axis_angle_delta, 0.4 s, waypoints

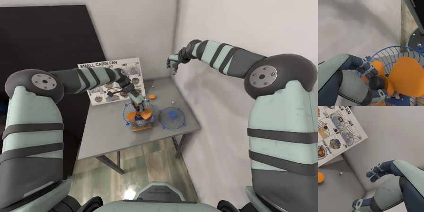R 699 -58 300, 19 9 -98, 84 49 21, 48, tips 13 8 105, 20 69 105, 5 69 105, -9 34 55. L 522 127 157, 0 1 -100, 48 88 1, 30, tips 14 -16 104, 20 -58 105, 5 -58 104, -9 -36 47. Base. Camera 135 2 621, 66 1 -75, 2 -100 0

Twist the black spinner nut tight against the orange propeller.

right position: 0.0 0.1 0.0; rotation: -0.98 -0.17 -0.13 0.1; gripper: 4.9; thumb: 0.0 -0.1 0.0; index: 0.0 0.0 0.0; middle: 0.0 0.0 0.0; ring: 0.0 0.0 0.0
left position: 0.1 0.1 0.1; rotation: -0.01 -0.01 1.00 54.5; gripper: 3.1; thumb: -0.1 -0.2 0.0; index: 0.0 -0.2 0.0; middle: 0.0 -0.3 0.0; ring: 0.0 0.2 0.6
base: 0.0 0.0 0.0
